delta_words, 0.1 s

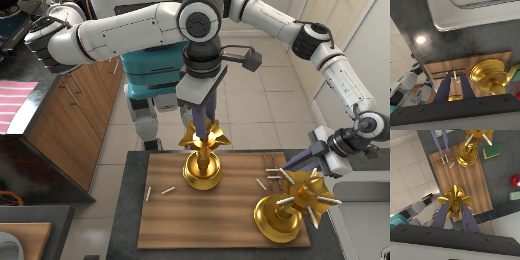R 23 409 313, 6 100 -3, -45 0 -89, 38. L 286 613 286, -44 90 0, 1 0 -100, 27. Base. Camera 675, -1 81 59, 100 1 0

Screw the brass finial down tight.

R left 1 up 1 near 1 tipaway 1 ccw 3 tipleft 3 L right 0 B500500500
